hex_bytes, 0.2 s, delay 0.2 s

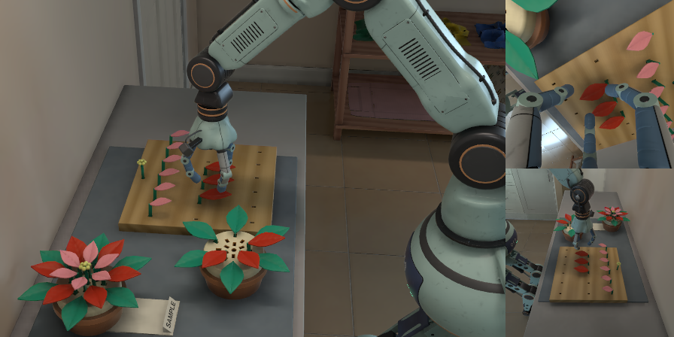R -63 857 1152, 1 100 -3, -46 3 89, 55, tips 0 -35 147, 30 17 147, -31 18 147. Base. Camera 976, 1 59 81, 100 -2 0

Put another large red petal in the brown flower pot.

7D68E3819837846C129D2800800800800800800800800800800800800
